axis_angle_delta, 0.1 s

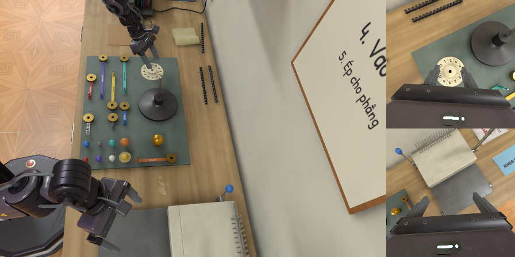R 596 -125 281, 48 -5 -88, -10 -99 0, 110. L 459 571 75, 49 -10 -87, -22 -98 -1, 53. Base. Camera 672 -252 984, 3 52 -85, 96 22 16

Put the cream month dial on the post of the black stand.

right position: 0.0 0.0 0.0
left position: 0.0 0.0 -2.4; rotation: -0.20 0.91 -0.35 0.1
base: 0.0 0.0 0.0
